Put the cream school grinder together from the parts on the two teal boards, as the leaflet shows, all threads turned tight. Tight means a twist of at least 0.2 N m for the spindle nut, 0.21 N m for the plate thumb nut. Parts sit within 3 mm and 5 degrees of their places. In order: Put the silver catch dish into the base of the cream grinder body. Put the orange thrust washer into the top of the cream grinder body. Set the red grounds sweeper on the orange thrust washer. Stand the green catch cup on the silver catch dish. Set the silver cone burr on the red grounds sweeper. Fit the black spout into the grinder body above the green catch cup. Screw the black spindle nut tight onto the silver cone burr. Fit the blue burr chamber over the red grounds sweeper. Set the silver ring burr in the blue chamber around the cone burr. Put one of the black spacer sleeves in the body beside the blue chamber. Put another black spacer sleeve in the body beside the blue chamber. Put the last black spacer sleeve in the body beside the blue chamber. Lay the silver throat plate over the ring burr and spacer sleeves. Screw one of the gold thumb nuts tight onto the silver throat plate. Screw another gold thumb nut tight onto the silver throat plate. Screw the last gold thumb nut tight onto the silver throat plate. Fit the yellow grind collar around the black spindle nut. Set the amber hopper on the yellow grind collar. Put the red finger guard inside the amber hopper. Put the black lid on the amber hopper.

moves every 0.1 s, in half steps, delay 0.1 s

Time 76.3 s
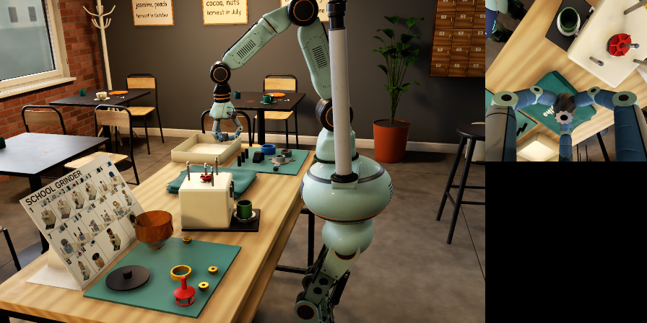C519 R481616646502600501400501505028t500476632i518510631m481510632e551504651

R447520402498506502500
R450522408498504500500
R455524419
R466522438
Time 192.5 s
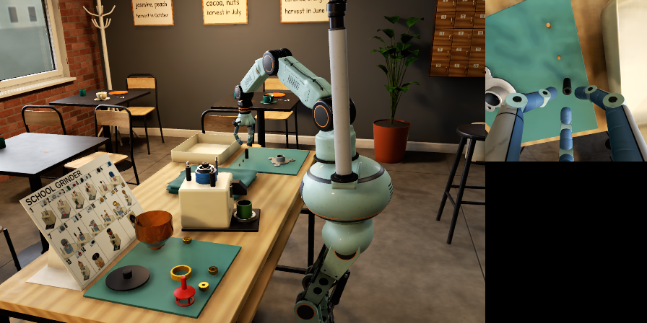C519 R503660790501600499458501591031t500476646i521512646m479512646e539554724

hold
hold
R500510500
R500524500
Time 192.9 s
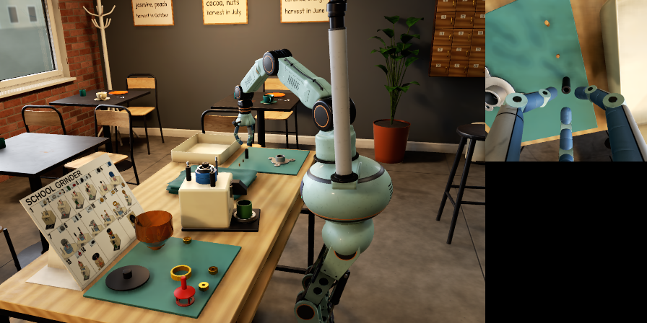C519 R503660790501600500458501591031t500476646i521512646m479512646e539554724

R500536500
R500540500
R500534500
R500524500
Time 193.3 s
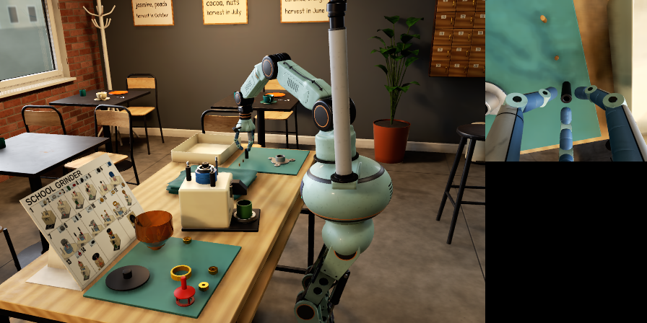C519 R503668790501600499458501591031t500476646i521512646m479512646e538559726

R500512500
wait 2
Rt500504500i497498500m504498500
hold
Rt500504500i497498500
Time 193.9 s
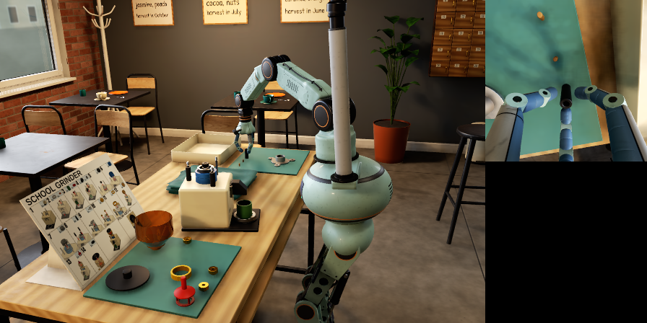C519 R503670790501600500458501591028t500478646i520511646m480511646e538560726

Rt500504500i496498500m504498500
Rt500504500m504498500
Rt500504500i496498500m504498500
Rt500504500i496498500m504498500
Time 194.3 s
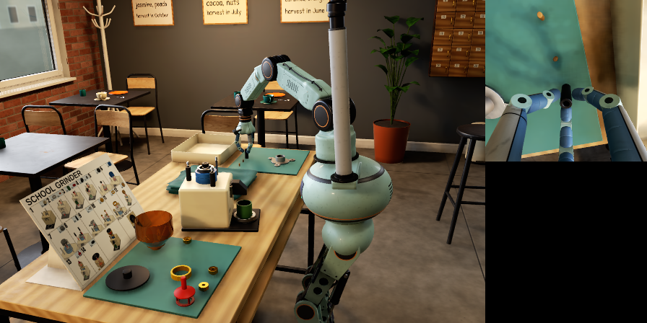C519 R503670790501600500458501591019t500483646i516509646m485509646e538560726

Rt500504500m504498500
Rt500502500i496498500m502499500
Rt500505497i493496496m507496496
Rt500510494i486492491m514491491
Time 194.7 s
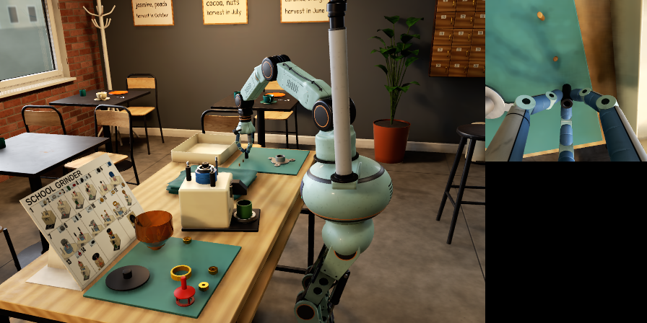C519 R503670790501600500458501591014t500485647i514508647m487508647e538560726

Rt500515491i481489487m520488486
Rm519489487
Rt500514493i482491489
hold
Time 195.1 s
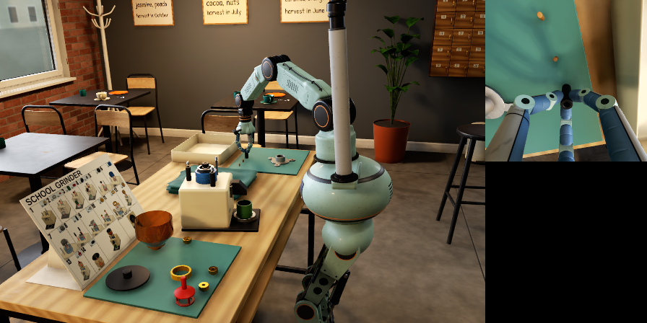C519 R503670790501600500458501591011t500487645i512506645m488507646e538560726

hold
R500484500
R500466500
R499450496
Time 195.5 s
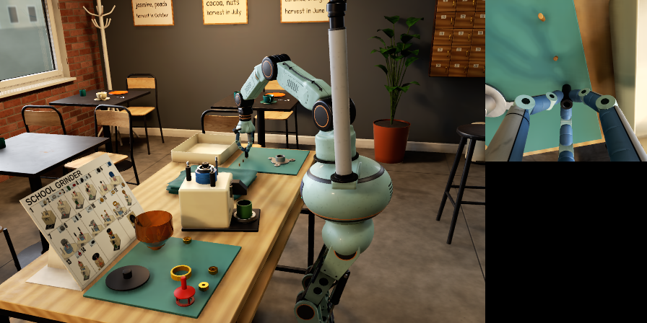C519 R503666790501600500458501591011t500487645i512506645m488507646e538558725

R499436492
R495422476
R493412459
R490416437
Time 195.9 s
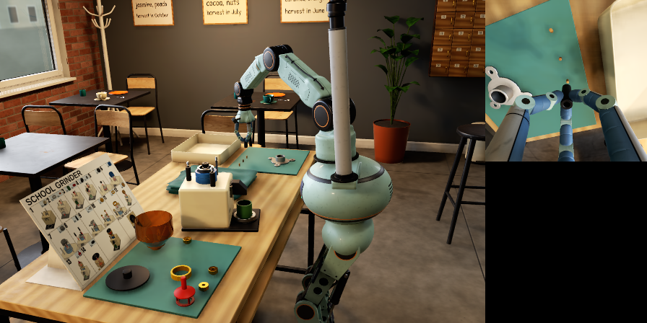C519 R502650785500600500458500591011t500487645i512506645m488507646e540545719

R486426421
R484438411
R484450407
R483458401
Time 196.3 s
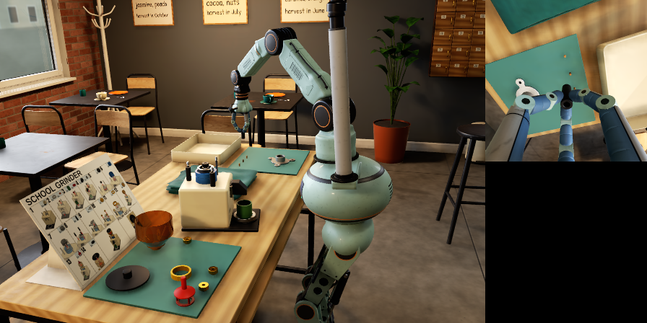C519 R499637769500600500458500591011t500487645i512506645m488507646e541532708

R483464397
R482468395
R482472393
R480474394
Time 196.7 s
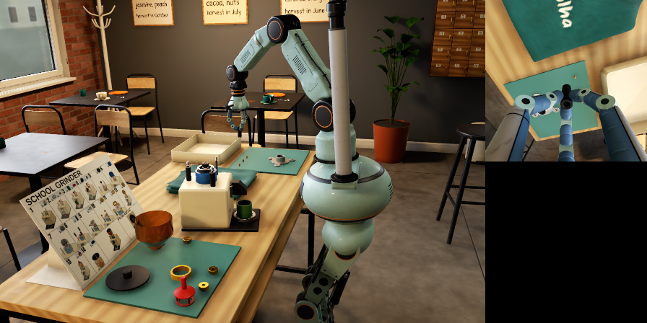C519 R495628744501600500458500591011t500487645i512506645m488507646e543517689

R480476394
R482480395
R482482395
R480482394
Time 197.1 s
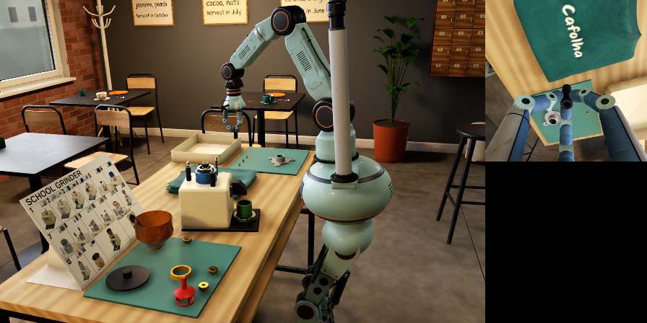C519 R491624721501600500458500591011t500487645i512506645m488507646e546510676

R480482392
R482482393
R482482393
R480482394
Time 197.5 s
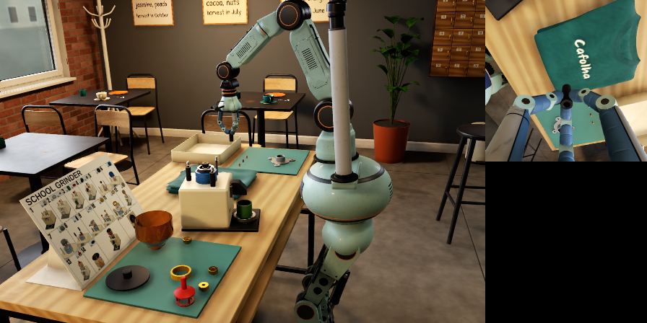C519 R487620697501600500458500591011t500487645i512506645m488507646e550506666

R480484394
R482484393
R480482394
R480482396
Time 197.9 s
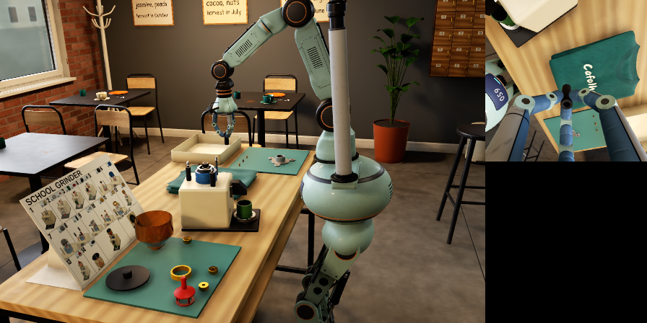C519 R483616673501600501458500591011t500487645i512506645m488507646e553504658

R480482394
R480482392
R480484392
R481484400
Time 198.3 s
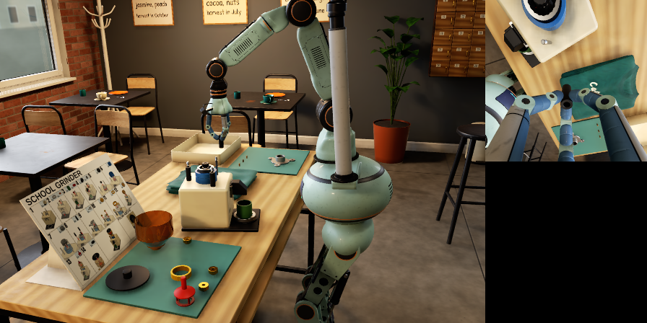C519 R479612653501600501458500591011t500487645i512506645m488507646e553503654

R482486410
R487490429
R492492455
R495496478
